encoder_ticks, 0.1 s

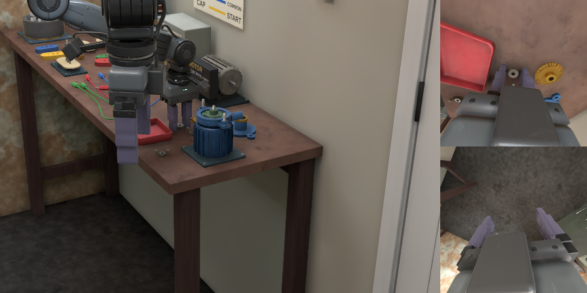R joints -34 98 14 101 -69 3 105, 363 -552 1175, 0 0 -100, 0 -100 0, 94. L joints -9 -11 18 82 23 -68 91, 317 305 833, 0 1 -100, 74 67 0, 32. Torso joints 769. Base. Camera 557 -1520 1622, -6 90 -42, 100 8 1
1658,3166,2213,3195,1262,2083,3241,94,1945,1918,2249,2981,2308,1272,3085,32,769,0,0,2048

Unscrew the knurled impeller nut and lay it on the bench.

1658,3166,2213,3195,1262,2083,3241,94,1945,1918,2249,2981,2308,1271,3085,35,768,0,0,2048
